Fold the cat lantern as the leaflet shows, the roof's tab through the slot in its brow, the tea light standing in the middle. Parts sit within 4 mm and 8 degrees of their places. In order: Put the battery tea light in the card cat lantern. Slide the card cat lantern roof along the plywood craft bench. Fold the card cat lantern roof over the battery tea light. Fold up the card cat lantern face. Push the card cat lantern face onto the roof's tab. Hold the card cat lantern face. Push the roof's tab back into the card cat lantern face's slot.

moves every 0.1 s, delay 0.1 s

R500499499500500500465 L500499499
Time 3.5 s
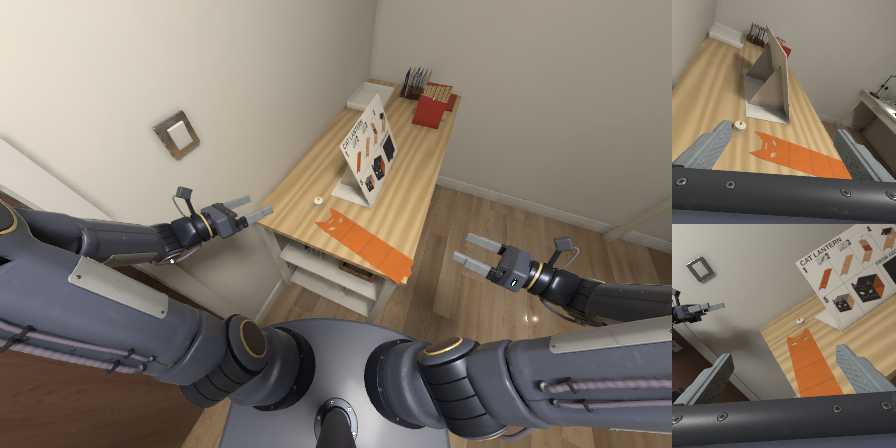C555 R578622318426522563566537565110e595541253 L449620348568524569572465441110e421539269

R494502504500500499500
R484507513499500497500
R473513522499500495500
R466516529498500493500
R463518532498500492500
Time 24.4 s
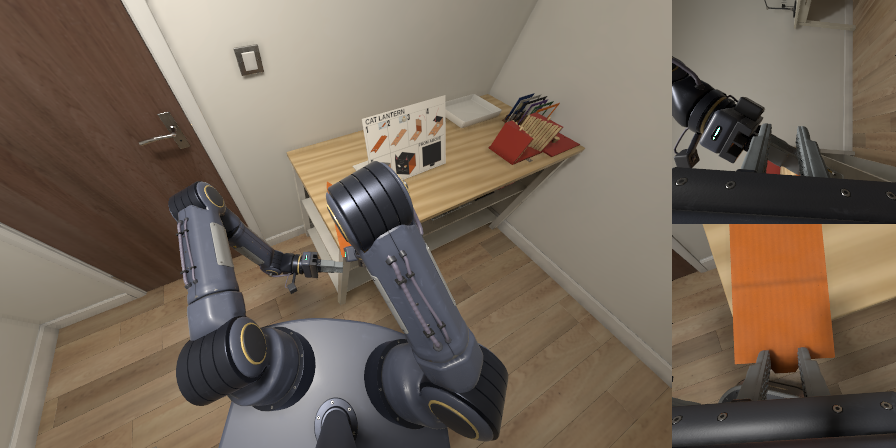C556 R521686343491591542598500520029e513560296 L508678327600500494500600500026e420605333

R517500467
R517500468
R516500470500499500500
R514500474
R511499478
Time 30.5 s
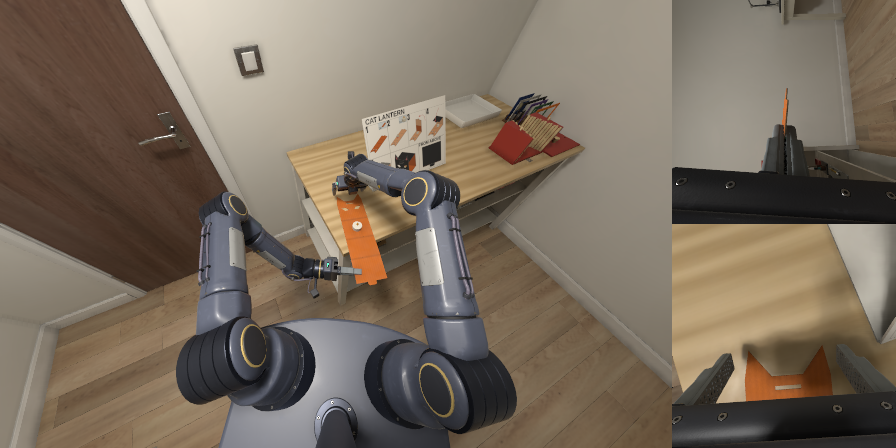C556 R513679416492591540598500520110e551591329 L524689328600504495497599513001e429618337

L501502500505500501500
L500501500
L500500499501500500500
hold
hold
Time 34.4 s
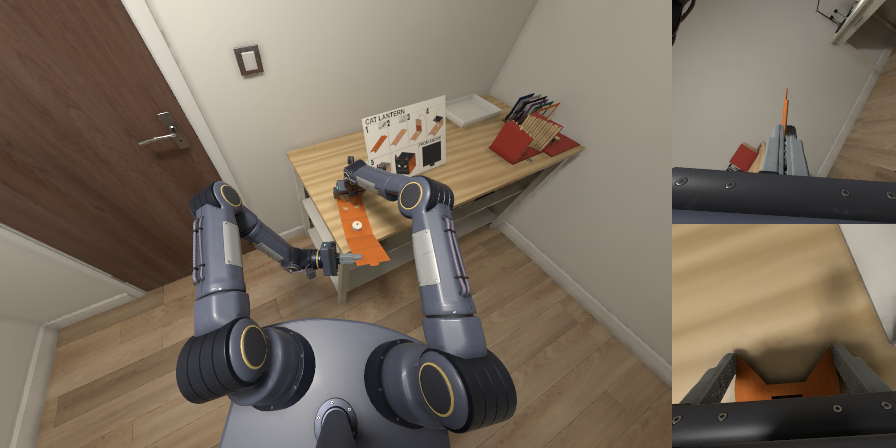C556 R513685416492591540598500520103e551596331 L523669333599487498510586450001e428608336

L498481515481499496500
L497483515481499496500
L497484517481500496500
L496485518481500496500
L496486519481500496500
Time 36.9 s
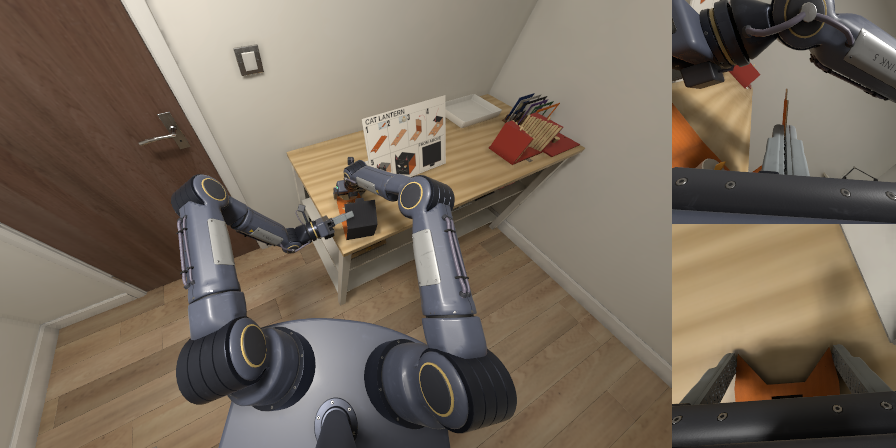C556 R513686416492591540598499520103e551596330 L516658369591483539513424436001e423601333

L499508502481500496500
L500508501481500497500
L500509501481499497500
L500509500481499496500
L500509500481500496500
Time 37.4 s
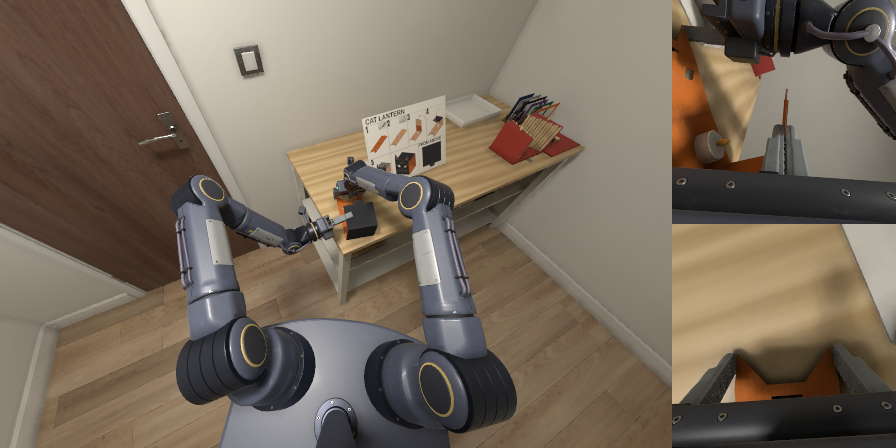C556 R513686416492591540598500520103e551596331 L515661371590491543507407464001e423601333

L500509499482500497500e503499501
L500509499482499497500
L500509498484499497500
L500507498488500498500
L500504498493500499500
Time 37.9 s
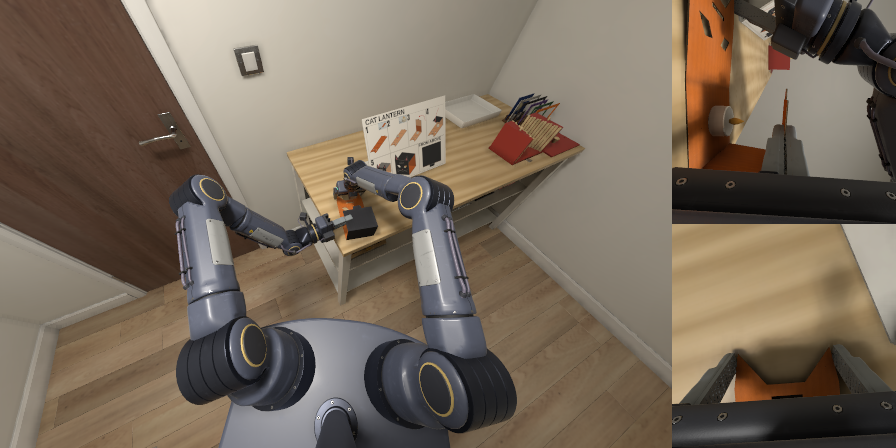C556 R513686416492591540598500520103e551596331 L515666371589499545500400496001e423601333

hold
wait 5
R500498498
hold
hold
hold
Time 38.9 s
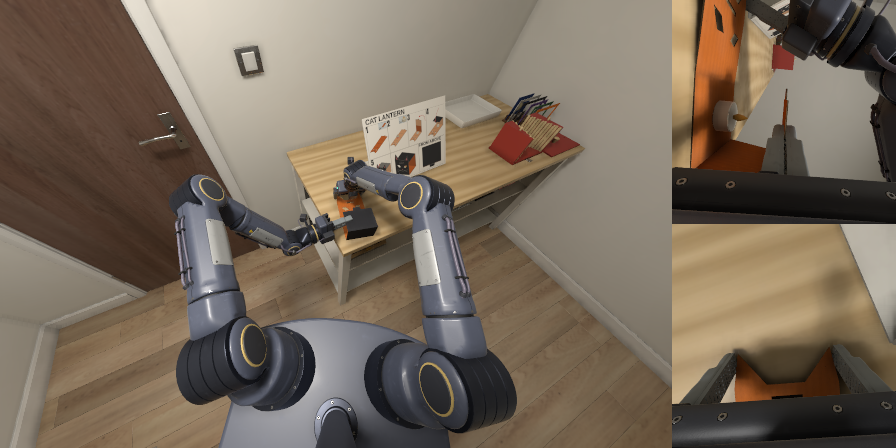C556 R513686416492591540598500520103e551596330 L515667370589500545500400501001e423601333

R501494498501500501500
R501488497503500501500
R501482496507500502500 L500500499
R501478494511500502500
R502475491513500502500
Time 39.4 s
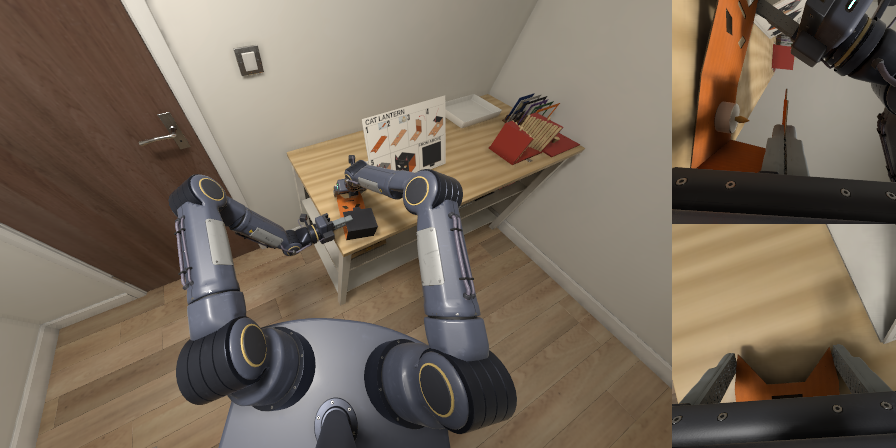C556 R513681415491588547598500520103e552590329 L515667370589500545500400501001e423600333

R502474488513499503500
R503476486511499503500
R503478484510500502500
R503480482507500501500 L499501501
R504482480505500501500 L499500503
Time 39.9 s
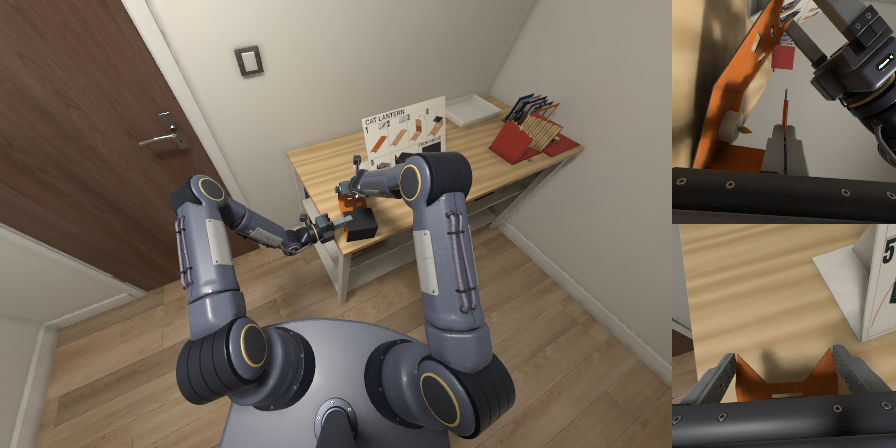C556 R515667408486574566598500521103e540568316 L515667371589500545499400501001e423601333

R505484478504500501500 L499500504
R505485477504500501500e466487476 L499500505
R505488479504500500500e470492478 L499500504
R505491480504500500500e473495481 L499500504
R504493482503500500500e477497484 L500500503
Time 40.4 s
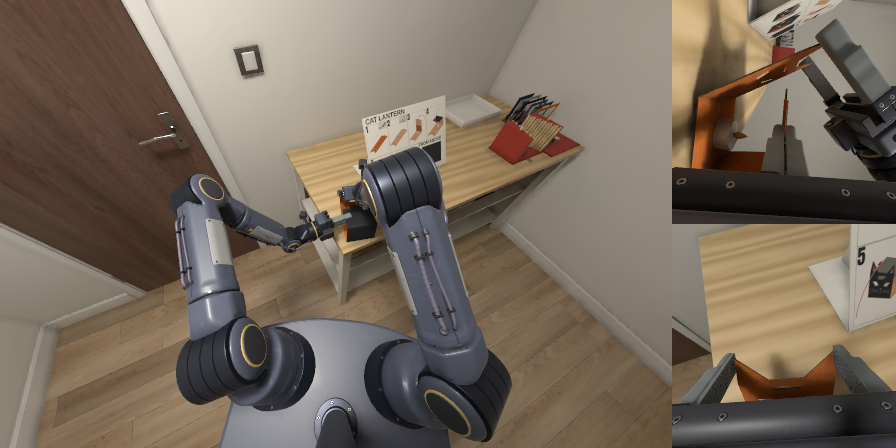C556 R517659397484569571598501521103e522560303 L515666374589500545500400501001e423600333

R504495486503500500500e483499489 L500500501
Re491501495
R502499497
hold
hold
hold
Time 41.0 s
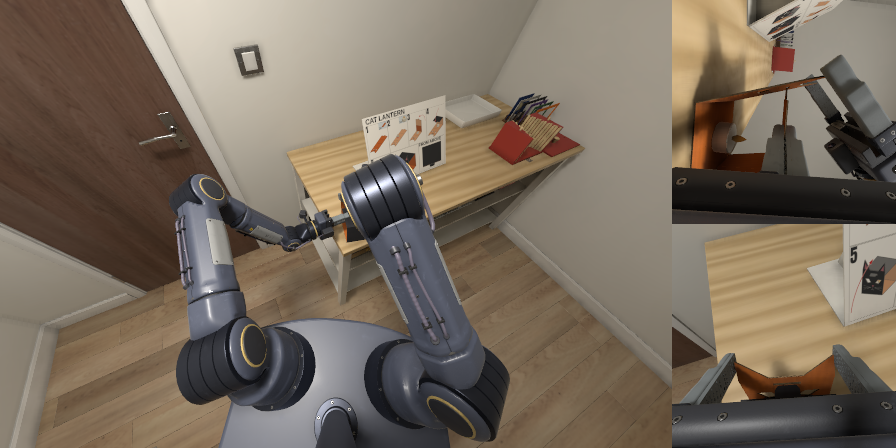C556 R518658393484567573598501521102e518560300 L515666374590500545500400500001e423600333

R501500497 L500499499502499501500
R502500496
R502499495
R502498494
R502498493
R503499493 L500500498
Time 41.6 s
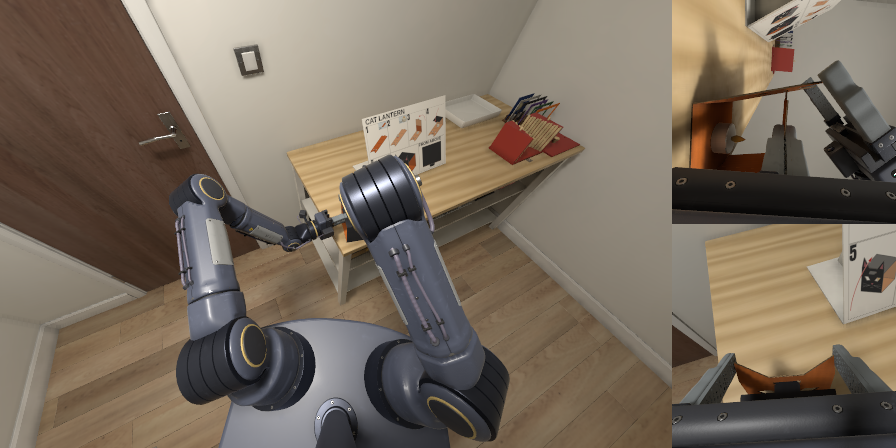C556 R518658392484567573598501521102e517560299 L515666374589500545500400499001e423600333

R502499494 L501500497
R502498494 L501500497
R502498493 L501500497
R502499493 L501500496
R502499493 L501500496
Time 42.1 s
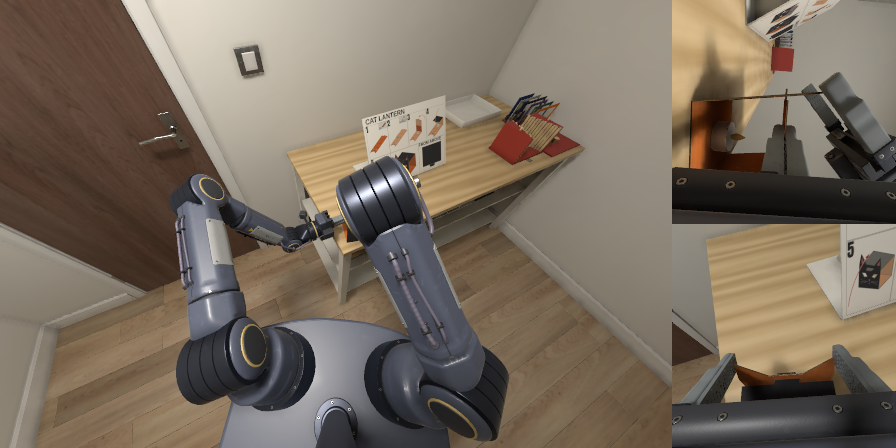C556 R519658389484567573598501521102e516559297 L515666373589500545500400499001e423600333

R502499494 L501500497
R502499494 L500500497
R502499493
R502499493 L500500498
R501499499500500500500 L500499499500500500500
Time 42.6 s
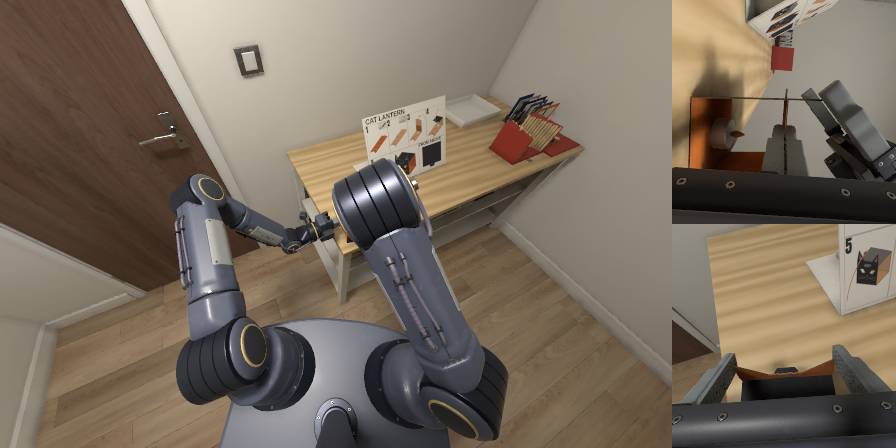C556 R519657386484567573598500521102e514558295 L515666372589500545500400499001e423600333

R500500501 L500500501
hold
hold
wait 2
R501500499500500500508 L500500499501499500524
hold
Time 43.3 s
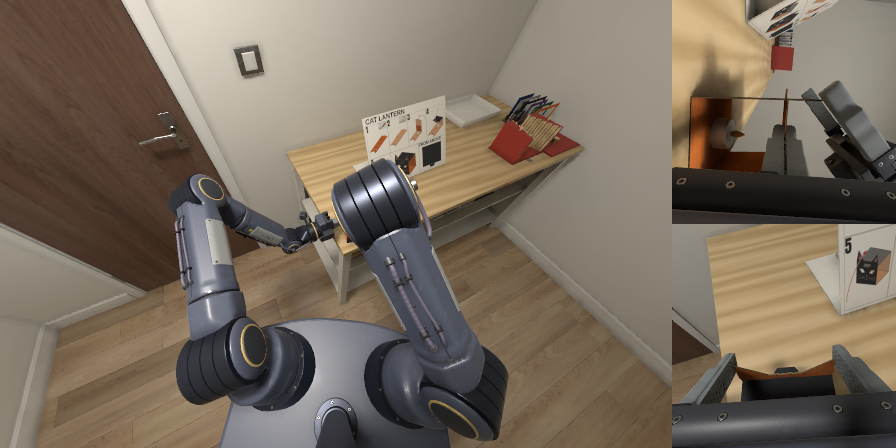C556 R519658386484567573598500521102e514558295 L515666372589500545500400499001e423600333

hold
hold
L501499499500500500500
hold
R501498498 L500499499
R502490495 L493499495
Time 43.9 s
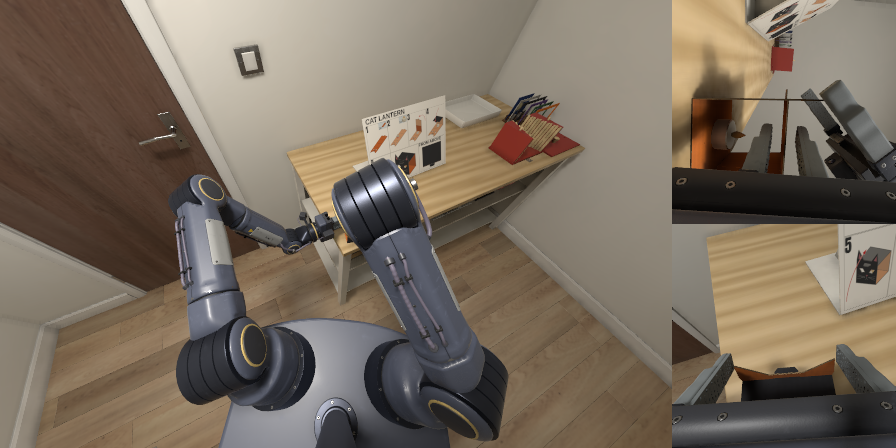C556 R520658386484567573598500521110e515558295 L515666372589499545500400499025e423600333

R502479492 L484499490500500500526
R503469487 L475497486
R505462482 L469494483
R509460478 L468488483
R512460475 L470480484
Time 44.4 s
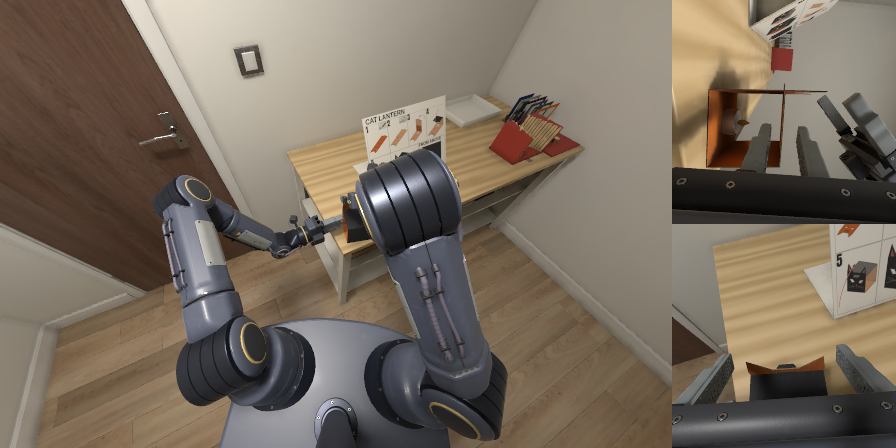C556 R521646381484567573598500521110e523548287 L505665367589500545500400499034e416597329

R514463474 L476479487
R514465473 L482481490
R512470476 L490488493
R510476481
R506484489
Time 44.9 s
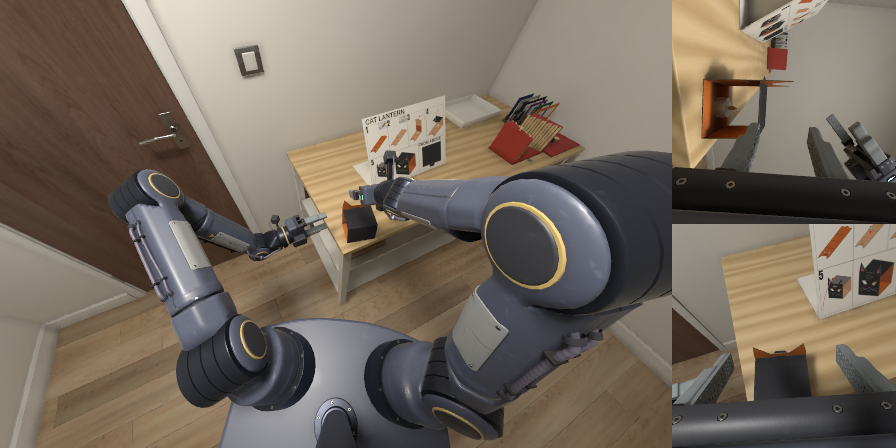C555 R528627368484566573598500521110e546534269 L493656361589500545500400499051e409586321

hold
R501499499
hold
R500500499
R497506503
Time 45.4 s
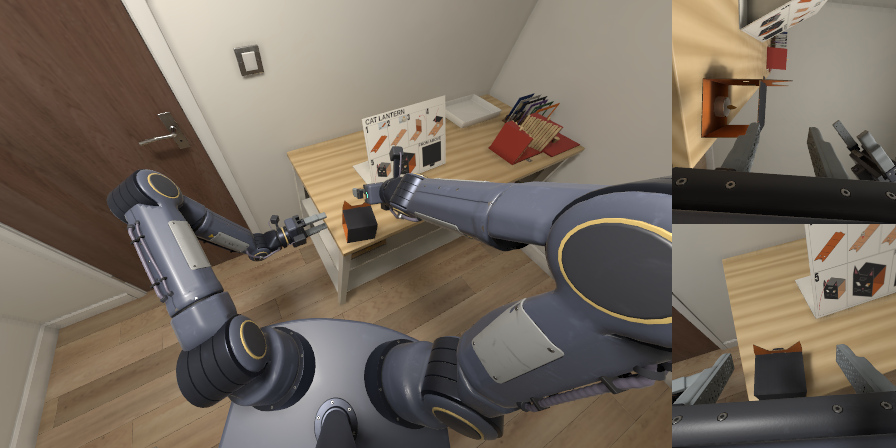C555 R529623365484567573598500521110e554533265 L493656361589499545500400499051e409586321

R494515510
R491524518500501499500
R489530522
R488532523
R489533523
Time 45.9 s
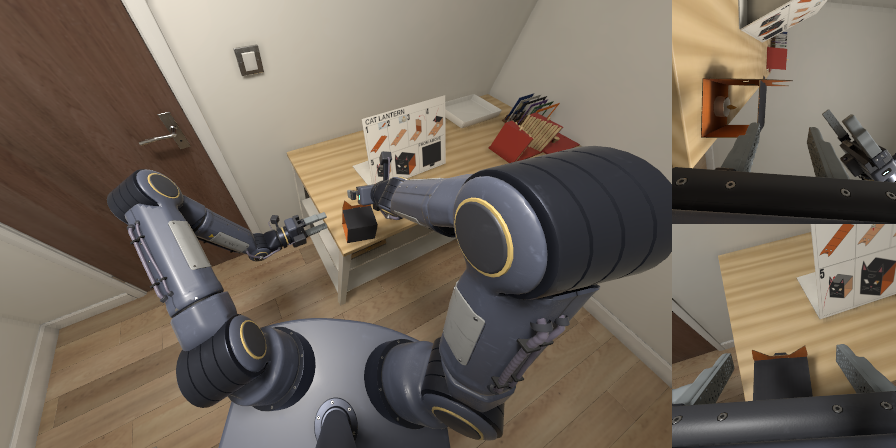C555 R525632373485567573598500520110e537537275 L493656361589499545500400499051e409586321

R491534522
R493535520
R495533516
R498530511
R499521506
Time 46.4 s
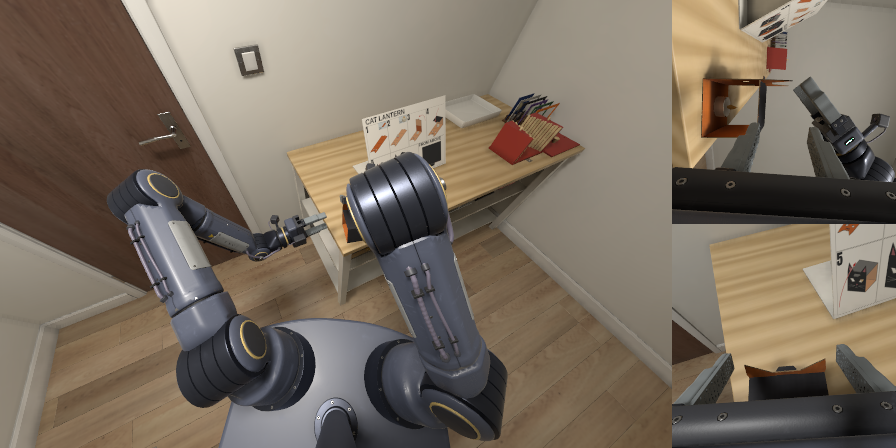C556 R520651384485567573598500520110e517553291 L493656361589499545500400499051e409586321

R500512502
R501504500
hold
hold
R500499499500500500497
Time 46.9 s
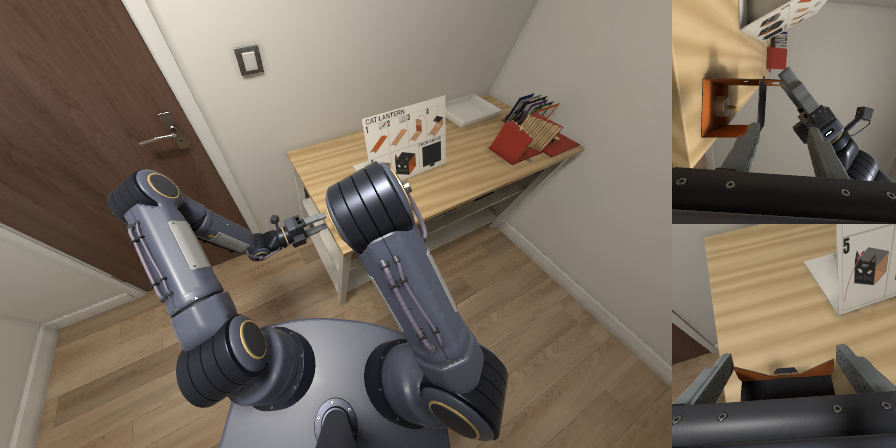C556 R520658386485567573598500520110e513559295 L493656361589499545500400499051e409586321

hold
hold
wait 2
R501500499500500500497
hold
R501499499500500500497
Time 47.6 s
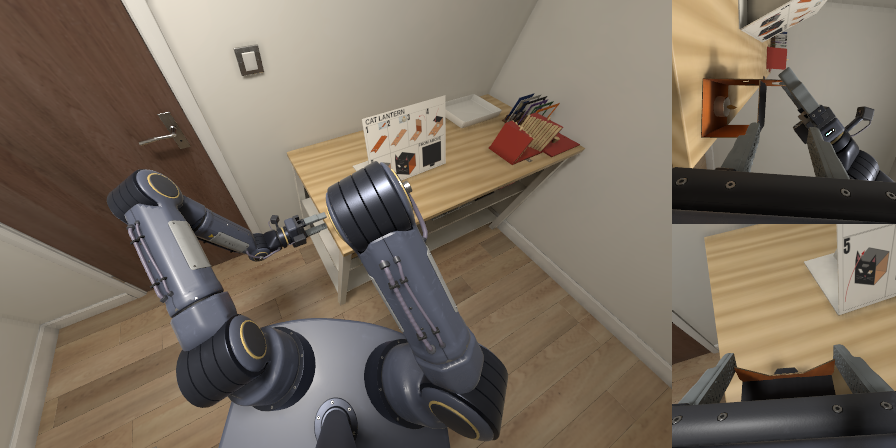C556 R520658386485567573598499520104e513559295 L493656361589499545500400499051e409586321

hold
R501499499500500500497
hold
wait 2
R501500497501500501500
R501500496502500501500
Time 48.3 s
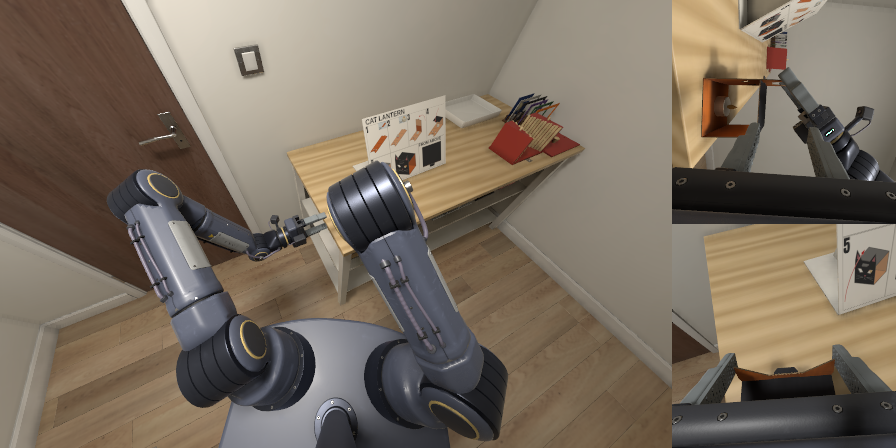C556 R520658386485567573598500520102e513559295 L493656361589499545500400499051e409586321

R501501494504500501500
R502501493506500501500
R502501492507500501500
R503501491507500502500
R503501492506500501500
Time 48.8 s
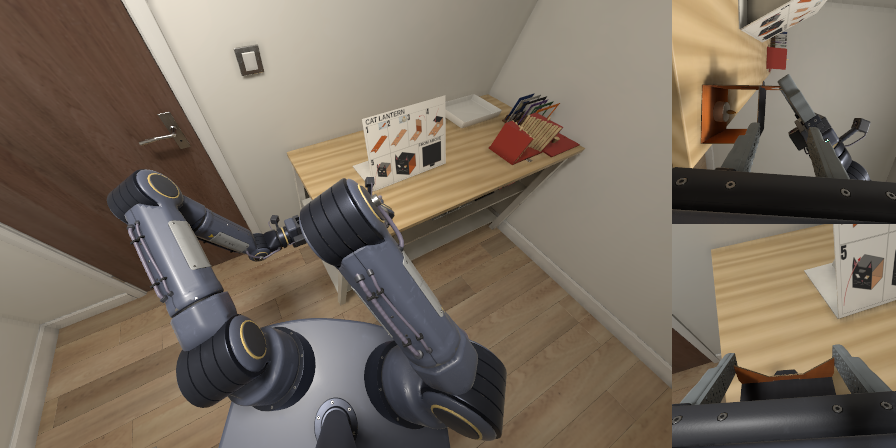C556 R520658383484559579598500520102e505564292 L493656361589499545500400499051e409586321

R503501493505501501500
R503501495503501501500
hold
hold
R501500499 L507505504500500501475
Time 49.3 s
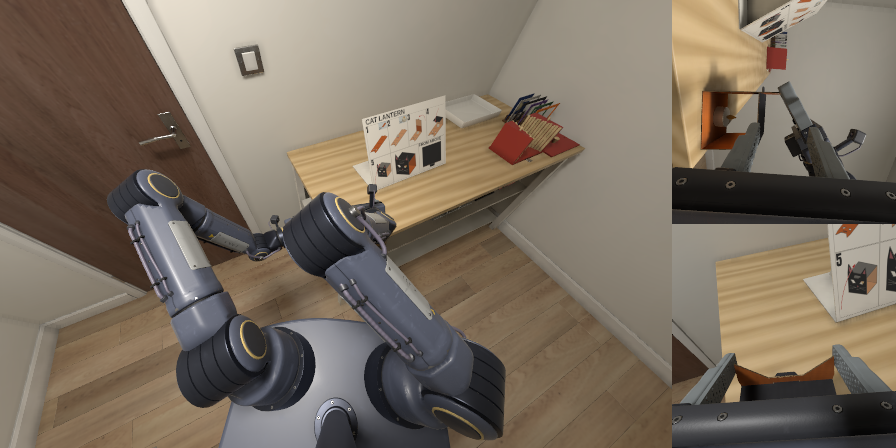C556 R521657382483553583598500520102e499568290 L493656361589499545500400499051e409586321

R501500500 L514511509
R500499503500500500500 L522518513
R499499506 L526521515499500500500
R499499509 L526516514
R499499509 L525509513
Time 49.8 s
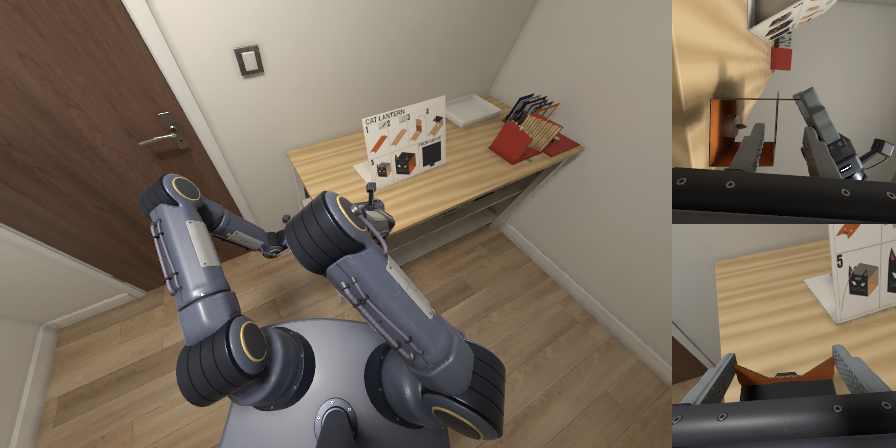C556 R520657384483554583598500520102e499568291 L502664367589500545500400500034e414594327

R499499508 L524503511
R499500506 L523501510
L519500508
R501499500 L515500506
L508499503
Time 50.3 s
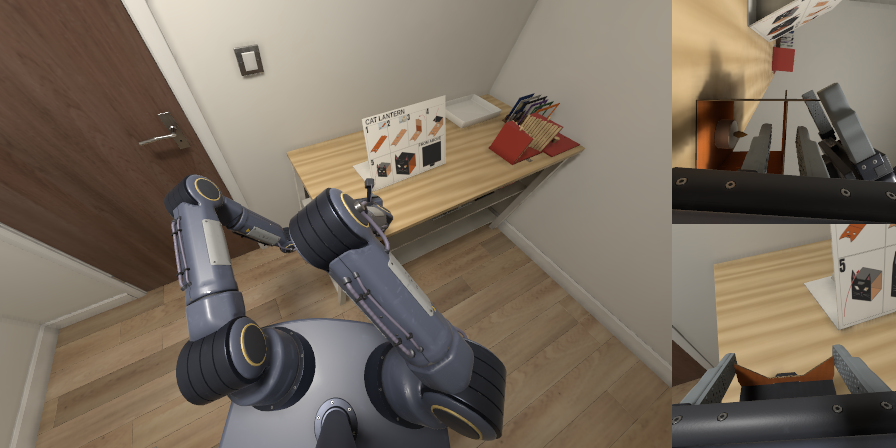C556 R519657387483554583598500520102e500569293 L514666373589500545500400500026e421600332

hold
L501499499
L501499499500500500474
hold
hold
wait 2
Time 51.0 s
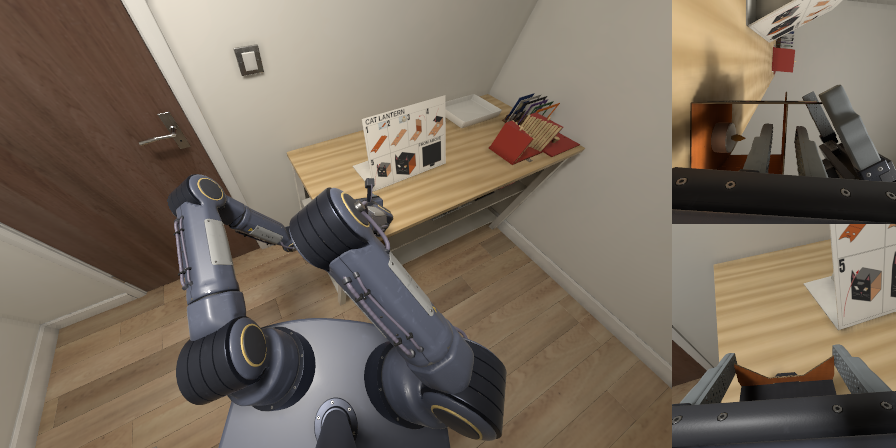C556 R519657387483554583598500520102e500569293 L515666374589500545500400500016e422600333

hold
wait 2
R500500499 L501501499
R500500500499500500500
R500501501498500499500 L501501498
R500501502496500499500 L501501497
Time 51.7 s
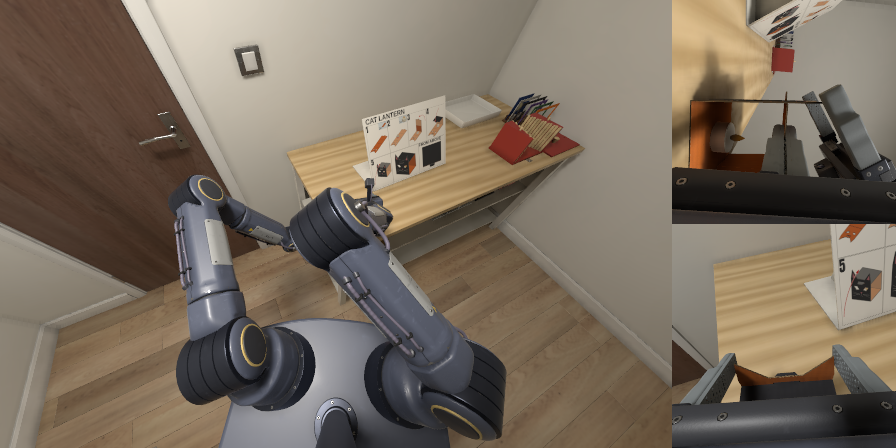C556 R519657387484554582598499520102e501569293 L515666374589500545500400500001e422601333

R500502503495500499500 L501501496
R500502504494500499500 L502501496
R499502504493500499500 L501501496
R500502504493500499500
R500502504494500499500 L501501498
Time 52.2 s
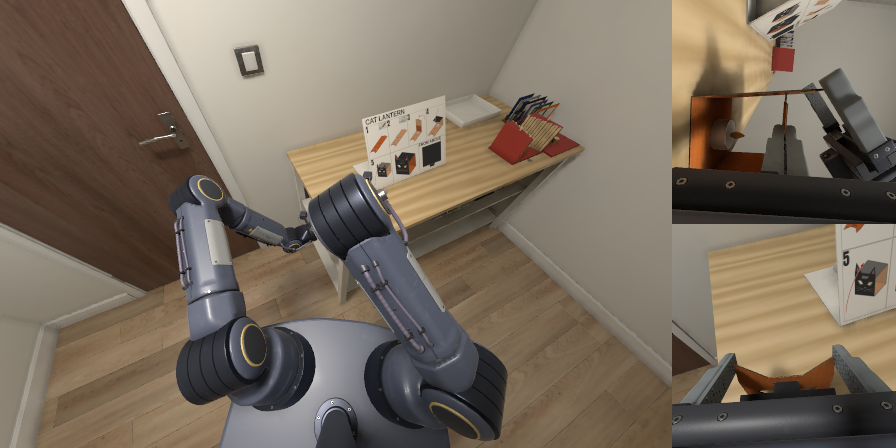C555 R519658390485562577598499520102e508564296 L515666373589500545500400500001e422601333

R500501503496500500500
R500501501498500500500
R500500500499500500500
hold
hold
